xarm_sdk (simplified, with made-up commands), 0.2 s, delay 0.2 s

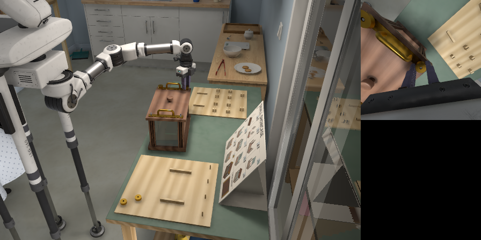R 677 466 217, 0 0 -100, 45 89 0, 25. Base. Camera 966 -986 965, -18 82 -55, 98 21 -1
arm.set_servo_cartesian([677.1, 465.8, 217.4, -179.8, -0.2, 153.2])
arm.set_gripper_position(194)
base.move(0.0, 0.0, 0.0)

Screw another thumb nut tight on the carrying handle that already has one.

arm.set_servo_cartesian([678.4, 465.9, 217.4, -179.8, -0.2, 102.4])
arm.set_gripper_position(109)
base.move(0.0, 0.2, 0.0)
